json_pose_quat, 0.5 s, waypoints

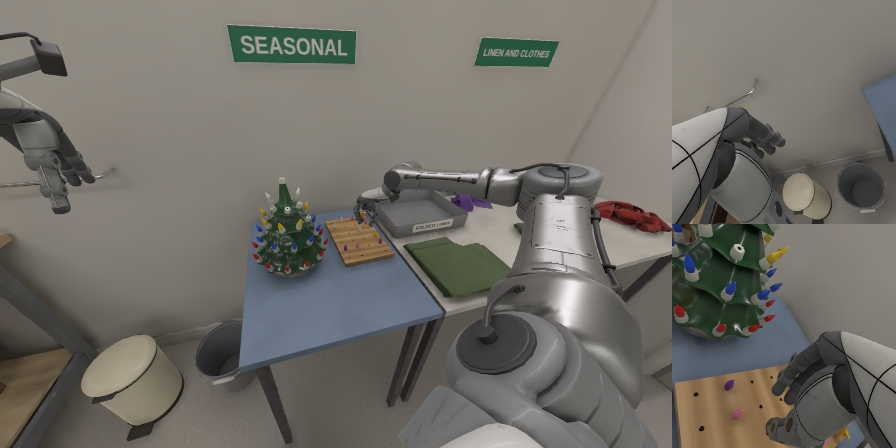R 620 -574 139, 4 2 -100, 93 36 4, 23, tips 15 30 135, 26 70 135, 7 70 135, -11 43 71. L 629 72 443, 0 0 -100, -100 0 0, 104, tips 9 10 133, 25 -112 135, 6 -113 135, -11 -113 131. Base. Head -37 33. Camera 126 -56 588, 67 -51 -55, -61 -80 0
{"right": {"position": [0.620, -0.574, 0.139], "rotation": [0.012, 0.564, 0.825, 0.018], "gripper": 0.023, "thumb": [0.015, 0.030, 0.135], "index": [0.026, 0.070, 0.135], "middle": [0.007, 0.070, 0.135], "ring": [-0.011, 0.043, 0.071]}, "left": {"position": [0.629, 0.072, 0.443], "rotation": [0.000, 0.707, -0.707, -0.001], "gripper": 0.104, "thumb": [0.009, 0.010, 0.133], "index": [0.025, -0.112, 0.135], "middle": [0.006, -0.113, 0.135], "ring": [-0.011, -0.113, 0.131]}, "base": [0.000, 0.000, 0.000], "head": [-0.652, 0.575]}

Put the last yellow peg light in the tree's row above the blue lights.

{"right": {"position": [0.639, -0.661, 0.083], "rotation": [0.002, 0.736, 0.677, 0.001], "gripper": 0.024, "thumb": [0.015, 0.030, 0.134], "index": [0.026, 0.071, 0.135]}}
